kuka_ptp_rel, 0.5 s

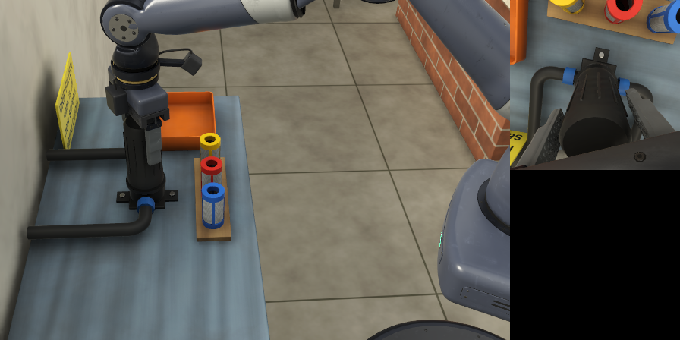R joints -15 60 45 -1 75 -41, 659 164 940, 1 -1 -100, -84 55 -1, 69. Torso joints 517. Camera 213 832 1569, 27 -71 -65, -92 -39 4

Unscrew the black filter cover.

PTP_REL {A1 0.08, A2 0.14, A3 -0.25, A4 0.18, A5 0.34, A6 59.44}
